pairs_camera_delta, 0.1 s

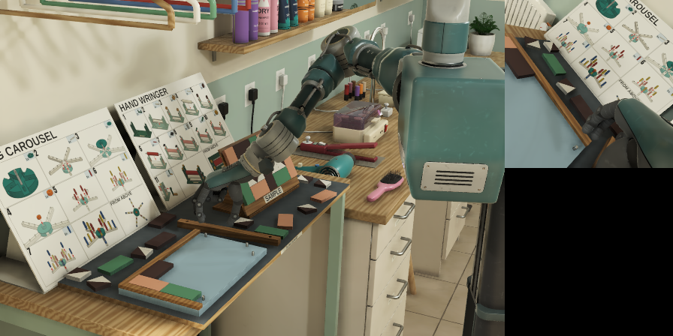R -80 111 1608, -16 93 33, -99 -16 -2, 48, tips 15 15 124, 24 79 126, 7 79 125, -10 40 66, -21 39 59. Base. Camera 1609, 1 -94 -34

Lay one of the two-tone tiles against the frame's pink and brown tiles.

position x=+15 y=-8 z=+24 rotation rx=-0.2 ry=+8.9 rz=+3.2 grip=-1 thumb thumb_x=+0 thumb_y=+0 thumb_z=+0 index index_x=+0 index_y=+0 index_z=+0 middle middle_x=+0 middle_y=+0 middle_z=+0 ring ring_x=+0 ring_y=+0 ring_z=+0 little little_x=+0 little_y=+0 little_z=+0 | base forward=+0 left=+0 turn_left=+0.0
